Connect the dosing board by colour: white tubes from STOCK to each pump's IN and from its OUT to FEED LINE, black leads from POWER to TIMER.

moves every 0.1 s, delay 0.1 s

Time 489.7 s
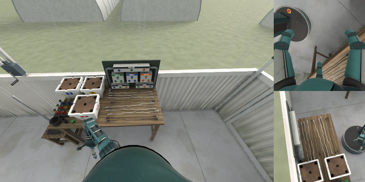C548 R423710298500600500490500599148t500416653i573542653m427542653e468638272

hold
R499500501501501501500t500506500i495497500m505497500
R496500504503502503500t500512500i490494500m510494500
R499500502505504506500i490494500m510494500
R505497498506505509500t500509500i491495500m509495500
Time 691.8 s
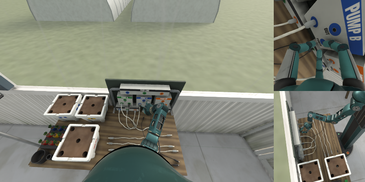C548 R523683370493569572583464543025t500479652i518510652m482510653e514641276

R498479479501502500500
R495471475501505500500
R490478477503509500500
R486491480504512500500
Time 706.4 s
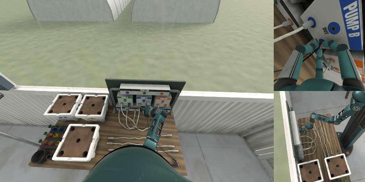C548 R523684370497559581585459533014t500489654i516509652m487508652e511644270

R500500506
hold
hold
R500501502t500508496m512493494
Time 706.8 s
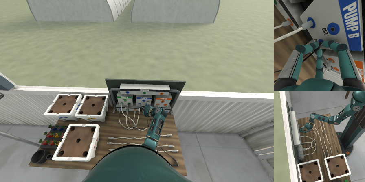C548 R523684371497559581585459533014t500489654i516509652m487508652e512644271

R500502500502501500500t500503499m504498498
R500504499508502500500t500499500m499500500
R500506499515502500500t500499500i501501500m499501500
R500506499518503500500t500498500i502501500m499501500
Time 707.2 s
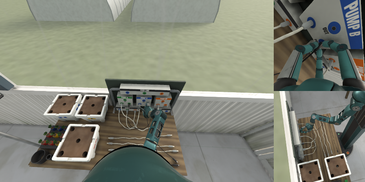C548 R523685370499552585586457528016t500487654i516510652m485508652e510645268

R500507498517503500500t500498500i503502500m498501500
R500508498517503500500t500494499i505503500m496503500
R501507498516503500500t500492498i503502500m495503500
R501504498510503499500t500495498i501500500m498501500
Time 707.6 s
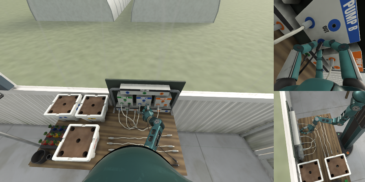C548 R523687370503528596587452512023t500483654i520512652m483510652e508647260

Ri498499500
Rt500501500i497498500m502499500
Ri497498500
Rt500502500i498499500m502499500
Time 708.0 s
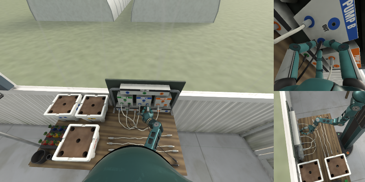C548 R524687370505522597587450507026t500480652i519511652m482510652e507648258

Rt500505500i496498500m504498500
Rt500505500i496498500m504498500
Rt500505500i496498500m504498500
Rt500505500i496498500m504498500
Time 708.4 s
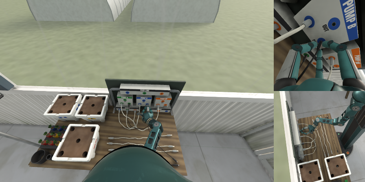C548 R524687369505523597587450507017t500484653i515509652m485508652e507648258

Rt500505500i496498500m504498500
Rt500503500i496498500m504498500
Rt500499500i495497500m500500499
Rt500509495i489494494m511493494
Rt500526483i471483476m530483476
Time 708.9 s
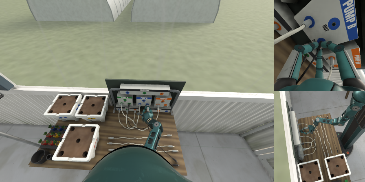C548 R524687369505523597587450507011t500487653i512507653m487507653e507648258

Rt500532478i465480467m537479467
hold
R500500500t500529480i467481469
R500499502
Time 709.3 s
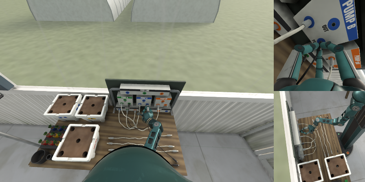C548 R524687370505522597587450507006t500490652i510506652m489506652e507648258

R500498504
R501498507t500530478i465480466m537478465
R501498509t500534474i462478460m540477459
R501498510t500536470i459477454m542475453
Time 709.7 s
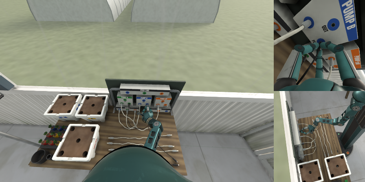C548 R523687371505523597587451508006t500490651i510506651m489506651e507648260

R501498512t500538468i458476451m544474450
R502498514t500537469i458476452m543475451
R502498514
R502497514
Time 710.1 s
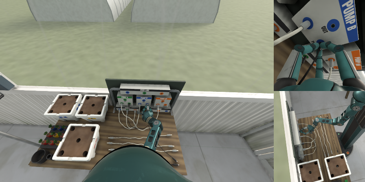C548 R524687373504523597587451508005t500490651i509505651m489506651e508647262

R502497516
hold
R502497516
hold
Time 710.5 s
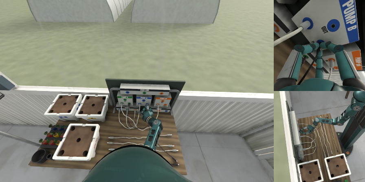C548 R523687374505523597587451508005t500490651i509505651m489506651e508647264

hold
R502497513
R502498510
R502498507
R501498504
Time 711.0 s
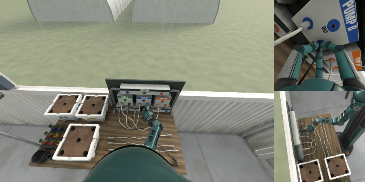C548 R523687373505523597587451508005t500490651i509505651m489506651e508647262

R501499501
R501499499
hold
hold
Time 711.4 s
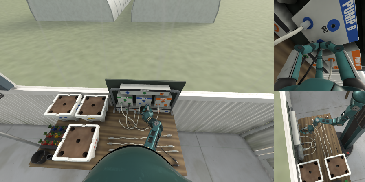C548 R524687371505523597587451507005t500490651i509505651m489506651e507647260

hold
Rt500521487i474485480m527484480
Rt500501500i499500500m501500500
Rt500499500i501500500m499500500
Rt500499500
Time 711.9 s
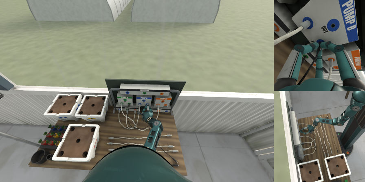C548 R524687371505523597587451507008t500489652i511506652m488507652e507647260

Rt500499499i501500499m499500499
R500500500t500499499i501501499m499501499
Rt500494500i505503500m495503500
Rt500492500i506503500m494503500
Ri505503501m496502501
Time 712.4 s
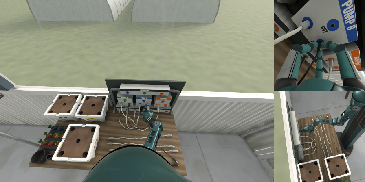C548 R524687371505523597587450507014t500485652i513507651m486508651e507647260

Rt500497501m499501501
R500498497499500500500t500500501
R500493491498500501500
R501487485496502501500
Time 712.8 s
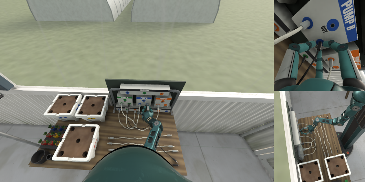C548 R524686371505523597587451507025t500479652i517510652m482510652e507648259

R502480480494506501500
R503475478493510501500
R503474479494513501500
R505475481495515502500
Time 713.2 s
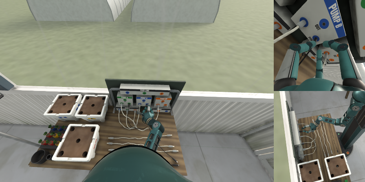C548 R525678362512531594588453504024t500480653i518510652m482510653e502649251

R506477482496516502500
R506479482497517502500
R506480483497517502500
R506481483498517502500
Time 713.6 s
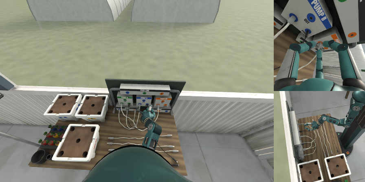C548 R528668354533538586588455486024t500480653i518510652m482510653e498649242

R506482484499517502500
R507482485500517501500
R507483484500517501500
R507484485500517502500
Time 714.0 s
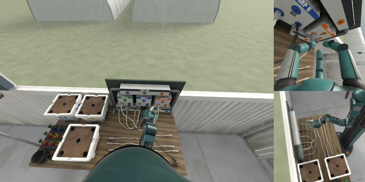C548 R531660346553541574583456465024t500480653i518510652m482510653e497649237

R507484485500517501500
R506486487500516501500
R505489489501513501500
R504492493500509500500
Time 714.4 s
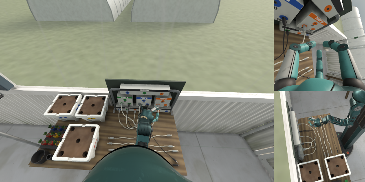C548 R535653339569542559572458445024t500480653i518510652m482510653e498649237

hold
R500499500500501500500
hold
hold
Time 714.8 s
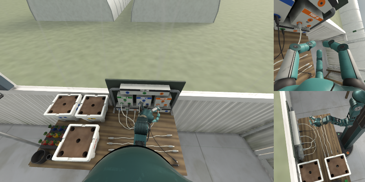C548 R536651337574542553568458439024t500480653i518510652m482510653e498649238

R500502500
R500506500e500505499
R500512500e500512499
R500517500e500518500
R500521500e500520499
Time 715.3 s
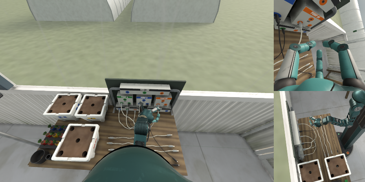C548 R536651337574542553568458439024t500480653i518510652m482510653e498649237

R500525500e500520497
R500524500e500520498
R500520500e500520499
R500519500e500520500
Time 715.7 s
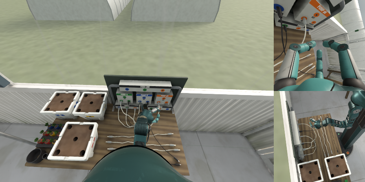C548 R536653337574542553568458439024t500480653i518510652m482510653e498649237

R500520500e500520500
R500519500e500520500
R500519500e500520500
R500520500e500520500
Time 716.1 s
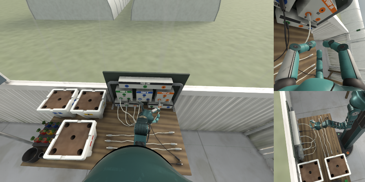C548 R536653337574542553568458439024t500480653i518510652m482510653e498650237

R500519500e500520500
R500518500e500520500
R500520500e500520500
R500520500e500520500
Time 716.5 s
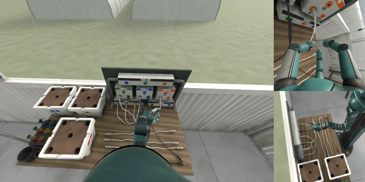C548 R536653337573542553568458439024t500480653i518510652m482510653e498649237

R500519500e500520500
R500519500e500520500
R500518500e500520501
R500515500e500520502
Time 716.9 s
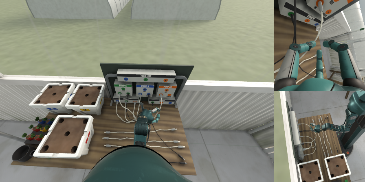C548 R536653337574542553568458439024t500480653i518510652m482510653e498649237

R500509500e500516503
R500503501
hold
hold
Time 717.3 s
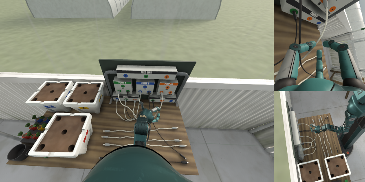C548 R536650337573542553568458439024t500480653i518510652m482510653e498649238

hold
hold
R502502494500503500500
R506504488500508501500
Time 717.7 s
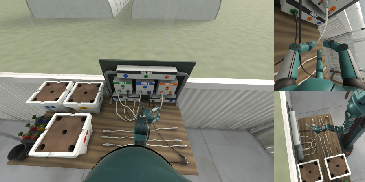C548 R536651337574542553567458439024t500480653i518510652m482510653e498649238

R510505483499513502500
R512506478499516502500
R513507476499517502500
R513508476499518503500
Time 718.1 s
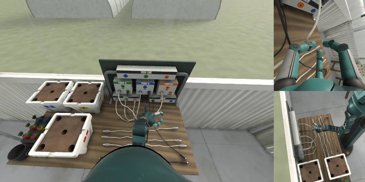C548 R541653328582545536555459427024t500480653i518510652m482510653e498649235

R513508477499518503500
R514508477499517502500
R514508477499517502500
R513508477499518503500
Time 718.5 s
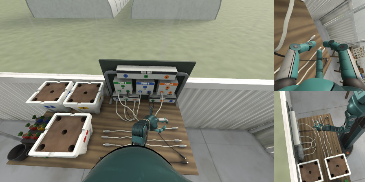C548 R547657317586549513535460416024t500480653i518510652m482510653e498649235

R513508478499518503500
R514509478499517502500
R514510478500517502500
R514510478500517503500
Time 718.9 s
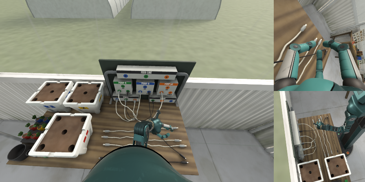C548 R553661306585552490513460409024t500480653i518510652m482510653e498649236

R514510478500517503500
R513510479500517502500
R513512479500517502500
R514513479500517503500
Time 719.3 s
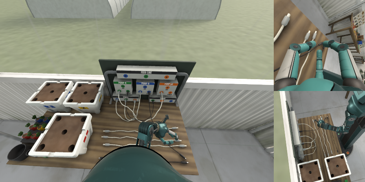C548 R559666296577556468491460409024t500480653i518510652m482510653e497649238

R514514479501517503500
R513516480501517502500
R512517483500515502500
R509517487500511502500
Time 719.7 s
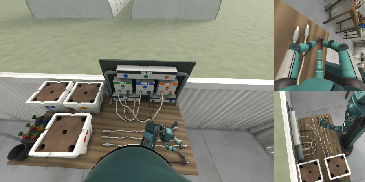C548 R564673286564559450469460414024t500480653i518510652m482510653e498649241

R506515491501507501500
R503512495501504500500
R501507498
R500503500
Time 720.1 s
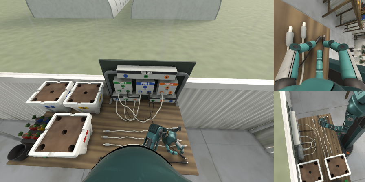C548 R567679283558560444461460417024t500480653i518510652m482510653e498649242

hold
hold
hold
R505501495501501502500t500503499i498499499m503498499
R511502491502503504500t500508497i491495496m510494496
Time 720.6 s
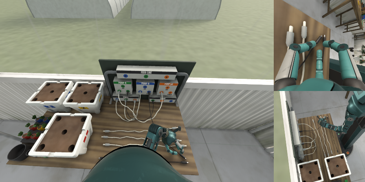C548 R567679283558560445461461417024t500480653i518510652m482510653e498649242

R513502489503503504500t500503499i497498499m503498499
R512502490503503503500t500498501i501501502m498501501
R508507493i504502503
R504511497
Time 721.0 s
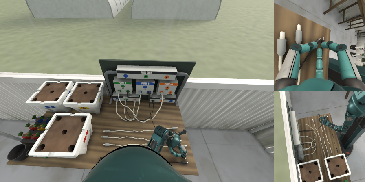C548 R571680278552565445460462417015t500484651i514508651m487508651e498649242

R501510499
R500507500
R500504500
hold
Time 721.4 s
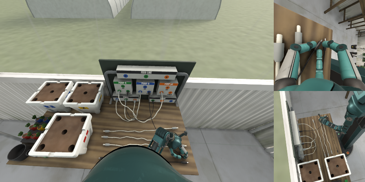C548 R573684278552565445459462417020t500482652i516509653m484510652e498649242

R499503499500500501500
hold
Rt500508501m509495500
Rt500519497m517490492
hold
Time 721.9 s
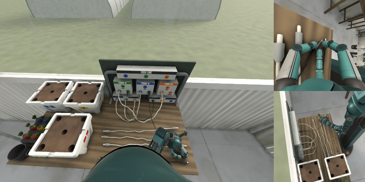C548 R573684278552565445460462417015t500486652i516509653m486508653e498649242

Rt500512497m512492493
Rm513491492
Rt499509496m513491492
Rm514491492
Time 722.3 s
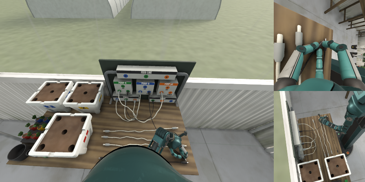C548 R573684278552565445460462417013t500490654i516509653m486508653e498649242

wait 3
R500492501500498501500
R500482505500495501500
R500476512499489500500
R499477517499484500500
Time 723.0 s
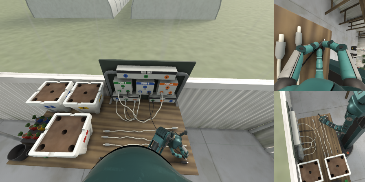C548 R573680279553566447463462415013t500489654i516509653m486508653e498649242

R499482519499482500500
R500487519499482501500
R500489520499482501500
R501491520499482500500
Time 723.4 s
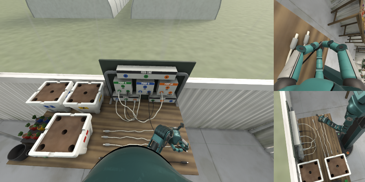C548 R573672287565565461486460409013t500489654i516509653m486508653e498649242

R501492520499482500500
R500493520499482500500
R500493520499482500500
R500494519499482500500
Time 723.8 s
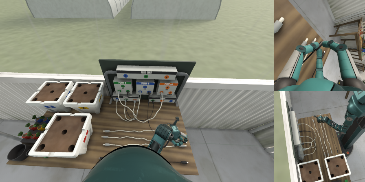C548 R573668297573565480512459410013t500489654i516509653m486508653e498649243

R501495519499481500500
R501495519499482500500
R501495520499482500500
R500495520499482500500
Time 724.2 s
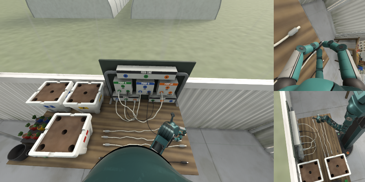C548 R573666306576565500536457417013t500489654i516509653m486508653e500649244

R501495520499482500500
R501496520499482500500
R501497520499482499500
R501497520499482499500
